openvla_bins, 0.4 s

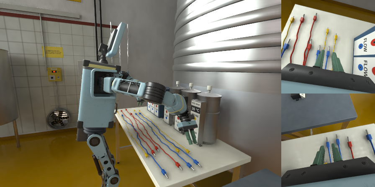R 308 287 788, 19 91 -36, -92 4 -38, 24. L -10 131 1597, -21 72 66, 94 -4 34, 24. Base. Camera 546, 1 -98 -18

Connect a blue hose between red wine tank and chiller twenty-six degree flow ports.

141 174 117 126 133 126 56 131 172 147 131 120 126 56 128 128 128
